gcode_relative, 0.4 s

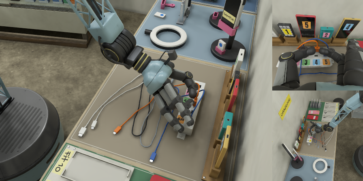R 1000 -30 94, 89 -10 -44, -9 -100 3, 9, tips 0 -18 159, 30 105 172, 0 14 161, -30 94 176. Camera 1022 -598 721, -23 64 -73, 94 33 -1

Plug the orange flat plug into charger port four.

G91 G1 X0.8 Y-0.2 Z-0.9 A0.1 B-0.4 C-0.3 S0.0
M100 (thumb) 0.0 -4.0 3.0
M100 (index) 0.0 -1.2 0.3
M100 (middle) 0.0 7.0 5.1
M100 (ring) 0.0 1.5 -0.3
